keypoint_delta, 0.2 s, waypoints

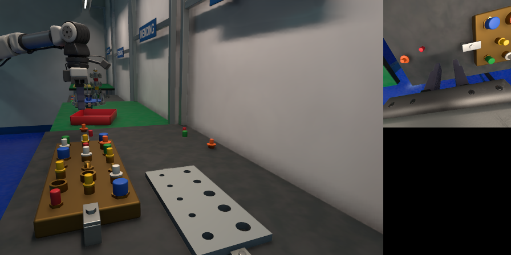R -360 127 820, 1 100 0, 41 0 -91, 27. Base. Camera 256, 1 23 97, 100 -3 0

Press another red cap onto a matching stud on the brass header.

R501500500499500499499500499 B502531500
